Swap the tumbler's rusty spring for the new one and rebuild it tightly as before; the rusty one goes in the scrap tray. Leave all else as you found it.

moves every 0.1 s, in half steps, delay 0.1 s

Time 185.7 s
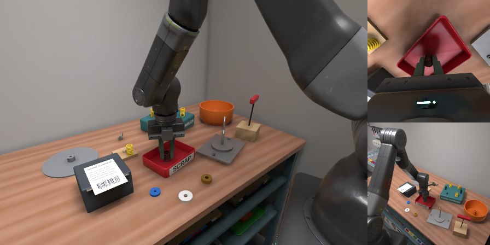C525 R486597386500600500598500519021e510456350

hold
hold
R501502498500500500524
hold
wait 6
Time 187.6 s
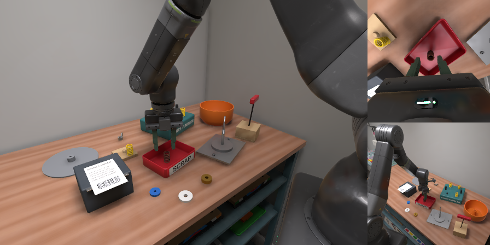C525 R483587387500600500598500519045e513451346

R415480516
R405490517
R408494516
R420502514
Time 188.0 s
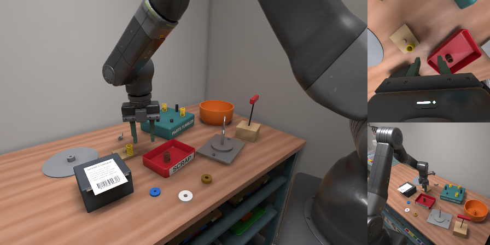C525 R464583390500600500598500519045e508454345

R440508512
R467506506
hold
hold
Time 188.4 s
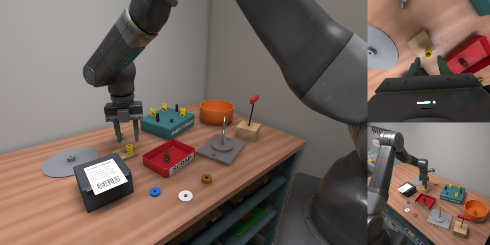C525 R453584393500600500598500519045e502461346

hold
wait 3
R502500501
hold
hold
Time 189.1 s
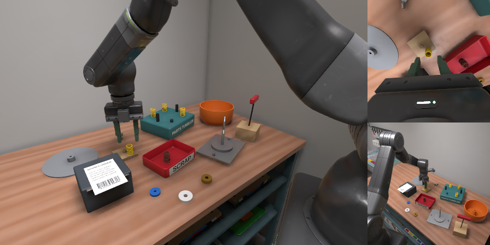C525 R453584393500600500598500519045e502461346

hold
R502518501
R501538503
R500546504
